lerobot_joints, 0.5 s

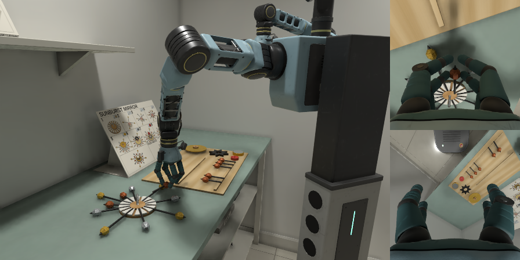R joints 114 10 -77 99 116 -102 5, 322 40 443, 0 0 -100, 0 100 0, 112, tips 19 -66 131, 19 66 131, -19 66 131, -19 -66 131. L joints 68 116 -118 120 -107 45 -141, 185 487 52, -1 -1 -100, -86 -52 1, 6, tips 19 12 130, 19 -10 129, -19 -17 131, -19 18 131. Torso joints 763. Base. Camera -693 732 464, 91 -35 -24, -36 -93 1
{"right_j1.pos": 113.7, "right_j2.pos": 10.3, "right_j3.pos": -76.9, "right_j4.pos": 99.2, "right_j5.pos": 116.5, "right_j6.pos": -102.1, "right_j7.pos": 4.5, "right_grip.pos": 100, "right_thumb_x.pos": 18.6, "right_thumb_y.pos": -65.9, "right_thumb_z.pos": 131.1, "right_index_x.pos": 18.6, "right_index_y.pos": 65.7, "right_index_z.pos": 131.2, "right_middle_x.pos": -18.6, "right_middle_y.pos": 65.7, "right_middle_z.pos": 131.2, "right_ring_x.pos": -18.6, "right_ring_y.pos": -65.7, "right_ring_z.pos": 131.2, "left_j1.pos": 68.4, "left_j2.pos": 115.9, "left_j3.pos": -117.7, "left_j4.pos": 119.7, "left_j5.pos": -107.1, "left_j6.pos": 45.0, "left_j7.pos": -140.8, "left_grip.pos": 5, "left_thumb_x.pos": 18.7, "left_thumb_y.pos": 12.1, "left_thumb_z.pos": 129.9, "left_index_x.pos": 18.6, "left_index_y.pos": -10.3, "left_index_z.pos": 128.8, "left_middle_x.pos": -18.6, "left_middle_y.pos": -16.9, "left_middle_z.pos": 131.0, "left_ring_x.pos": -18.6, "left_ring_y.pos": 17.8, "left_ring_z.pos": 130.8, "t1.pos": 763.4, "forward.pos": 0.0, "left.pos": 0.0, "turn_left.pos": 0.0}

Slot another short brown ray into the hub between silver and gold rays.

{"right_j1.pos": 113.7, "right_j2.pos": 10.3, "right_j3.pos": -76.9, "right_j4.pos": 99.3, "right_j5.pos": 116.5, "right_j6.pos": -102.1, "right_j7.pos": 4.5, "right_grip.pos": 100, "right_thumb_x.pos": 18.6, "right_thumb_y.pos": -65.8, "right_thumb_z.pos": 131.2, "right_index_x.pos": 18.6, "right_index_y.pos": 65.7, "right_index_z.pos": 131.2, "right_middle_x.pos": -18.6, "right_middle_y.pos": 65.7, "right_middle_z.pos": 131.2, "right_ring_x.pos": -18.6, "right_ring_y.pos": -65.7, "right_ring_z.pos": 131.2, "left_j1.pos": 67.3, "left_j2.pos": 116.8, "left_j3.pos": -118.6, "left_j4.pos": 117.2, "left_j5.pos": -106.3, "left_j6.pos": 41.9, "left_j7.pos": -152.4, "left_grip.pos": 0, "left_thumb_x.pos": 18.7, "left_thumb_y.pos": 3.6, "left_thumb_z.pos": 125.9, "left_index_x.pos": 18.6, "left_index_y.pos": 1.7, "left_index_z.pos": 123.6, "left_middle_x.pos": -18.6, "left_middle_y.pos": 3.3, "left_middle_z.pos": 123.0, "left_ring_x.pos": -18.6, "left_ring_y.pos": -1.2, "left_ring_z.pos": 122.8, "t1.pos": 763.4, "forward.pos": 0.0, "left.pos": 0.2, "turn_left.pos": 0.0}
